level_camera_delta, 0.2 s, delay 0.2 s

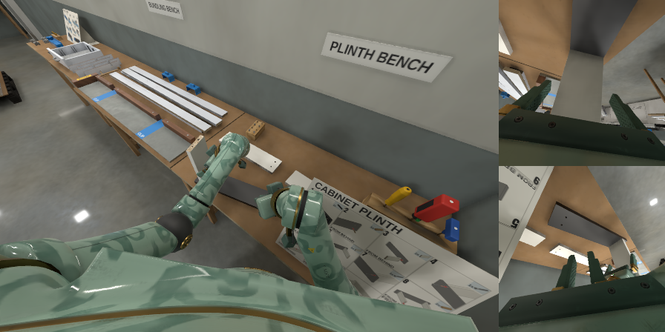R 56 458 232, -19 82 54, -93 2 -36, 22. L -168 534 421, -60 75 27, -40 0 -91, 110. Base. Head 9 53. Camera 672, 0 79 61, 100 0 0

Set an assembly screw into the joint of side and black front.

R500500500 L526493489500500500500 B500500500
